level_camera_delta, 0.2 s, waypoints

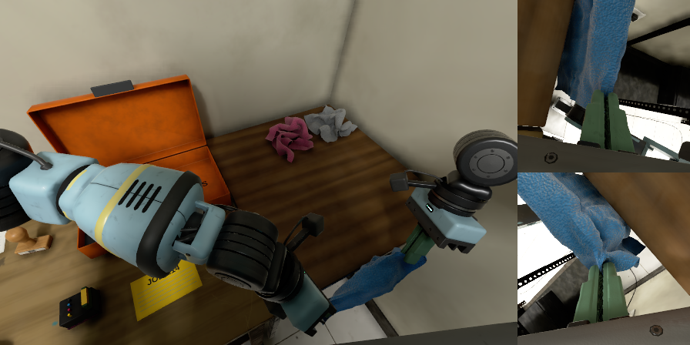R 283 428 171, -20 93 -31, 9 34 94, 2. L 106 429 87, 60 79 -12, 39 -41 -82, 2. Base. Head -6 49. Camera 1306, 0 75 66, 100 0 0

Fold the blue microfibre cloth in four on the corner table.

R495505515499500500501 L495505515500500500501 B500500500 E498500
